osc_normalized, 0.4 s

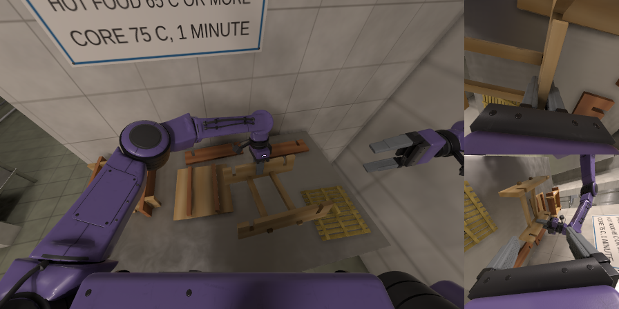R 391 -403 1140, 0 90 -44, -1 44 90, 94. L 471 -107 956, -26 -8 -96, 94 22 -27, 18. Base. Head 0 52. Camera 126 -1 1494, 62 0 -78, 0 -100 0

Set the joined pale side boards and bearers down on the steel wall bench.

[0.000, 0.000, 0.000, 0.000, 0.000, 0.000, -1.00, 0.052, -0.223, -0.188, 0.024, -0.099, -0.324, 1.00, 0.000, 0.000, 0.000, 0.000, 0.000]
